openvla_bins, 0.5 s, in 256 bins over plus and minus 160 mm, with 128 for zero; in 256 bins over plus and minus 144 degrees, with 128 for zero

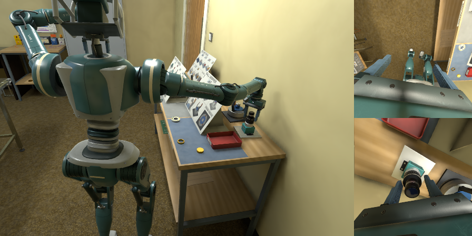R 435 -5 1195, -4 87 50, -73 -37 58, 57. L -442 -357 1127, -3 87 50, 100 7 -5, 110. Base. Camera 684, 3 -87 -50

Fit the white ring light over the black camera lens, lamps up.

128 106 115 128 127 127 146 128 128 128 128 128 128 255 128 128 128
